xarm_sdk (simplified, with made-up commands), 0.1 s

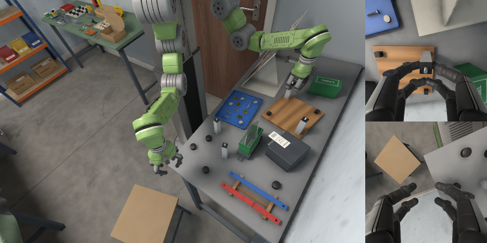R 257 -476 139, 0 0 -100, 34 94 0, 37, tips 18 -26 147, 18 26 147, -18 26 147, -18 -26 146. L 461 191 106, -2 -1 -100, 16 99 -1, 14, tips 19 15 144, 18 -16 144, -18 -4 140, -18 4 140. Base. Camera 601 -597 817, -51 36 -78, 74 65 -18
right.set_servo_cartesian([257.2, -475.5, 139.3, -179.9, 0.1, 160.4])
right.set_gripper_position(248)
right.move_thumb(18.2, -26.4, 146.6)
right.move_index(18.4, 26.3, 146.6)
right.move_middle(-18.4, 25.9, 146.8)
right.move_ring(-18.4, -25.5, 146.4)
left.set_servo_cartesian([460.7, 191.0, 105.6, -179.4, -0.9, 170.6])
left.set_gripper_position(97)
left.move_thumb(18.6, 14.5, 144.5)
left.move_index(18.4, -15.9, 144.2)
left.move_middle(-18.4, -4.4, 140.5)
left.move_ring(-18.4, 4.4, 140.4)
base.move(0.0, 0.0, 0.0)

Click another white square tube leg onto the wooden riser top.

right.set_servo_cartesian([257.2, -475.4, 139.1, -179.9, 0.0, 160.4])
right.move_thumb(18.2, -26.5, 146.6)
right.move_index(18.4, 26.2, 146.7)
right.move_middle(-18.4, 25.4, 146.4)
right.move_ring(-18.4, -25.8, 146.5)
left.set_servo_cartesian([460.7, 190.8, 103.0, -179.3, -0.9, 170.6])
left.set_gripper_position(0)
left.move_thumb(18.7, 2.5, 139.5)
left.move_index(18.4, 2.1, 137.2)
left.move_middle(-18.4, 8.6, 133.5)
left.move_ring(-18.4, -8.7, 133.5)
